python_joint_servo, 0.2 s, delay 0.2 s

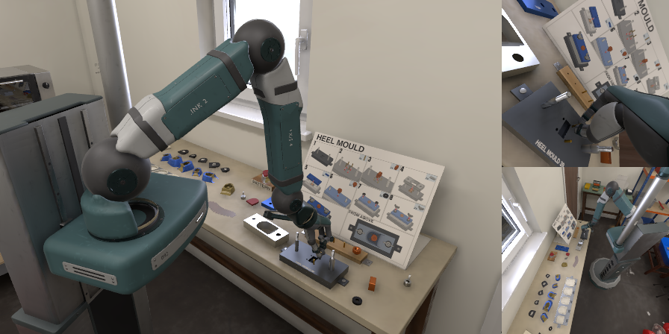R joints -47 50 123 -33 -23, 384 354 47, 22 -10 -97, 42 91 0, 0, tips 15 37 124, 16 53 126, 6 43 71. Torso joints 730. Base. Camera 479 -449 682, -31 85 -43, 94 34 -2
arm.servo_j([-0.827, 0.880, 2.154, -0.577, -0.396])
arm.gripper.move(0.000)
arm.move_thumb(0.015, 0.037, 0.124)
arm.move_index(0.016, 0.053, 0.126)
arm.move_middle(0.006, 0.043, 0.071)
torso.move(0.730)
base.move(0.000, 0.000, 0.000)

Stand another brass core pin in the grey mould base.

arm.servo_j([-0.828, 0.900, 2.148, -0.591, -0.395])
arm.move_thumb(0.015, 0.038, 0.124)
arm.move_index(0.016, 0.052, 0.126)
arm.move_middle(0.006, 0.043, 0.072)
